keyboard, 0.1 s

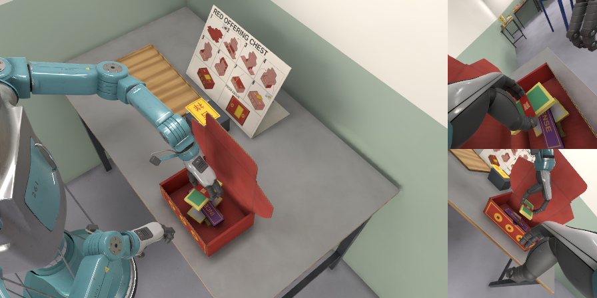R -199 1041 393, 0 100 0, 78 0 63, 60, tips 15 9 124, 21 84 126, 4 84 125. L -66 1041 564, 0 100 0, -79 0 62, 51, tips 15 -14 124, 21 -79 125, 4 -80 125. Base. Camera 1173, -1 83 56, 100 1 0

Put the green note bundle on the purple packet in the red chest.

L> x14
